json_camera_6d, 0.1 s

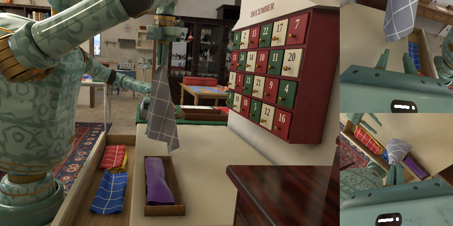R -29 -181 861, -8 94 33, 89 21 -40, 4. L -63 15 1085, 8 61 -79, -99 -3 -12, 38. Base. Camera 1118, 6 -98 -21
{"right": {"position": [-0.029, -0.181, 0.861], "rotation": [0.446, -0.260, 0.857, 0.892, 0.212, -0.400], "gripper": 0.004}, "left": {"position": [-0.063, 0.015, 1.085], "rotation": [0.092, -0.796, -0.599, -0.993, -0.026, -0.117], "gripper": 0.038}, "base": [0.000, 0.000, 0.000]}

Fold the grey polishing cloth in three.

{"right": {"position": [-0.028, -0.182, 0.861], "rotation": [0.533, -0.246, 0.809, 0.838, 0.281, -0.467], "gripper": 0.006}, "left": {"position": [-0.063, 0.015, 1.085], "rotation": [0.092, -0.796, -0.599, -0.993, -0.026, -0.117], "gripper": 0.038}, "base": [0.000, 0.000, 0.000]}
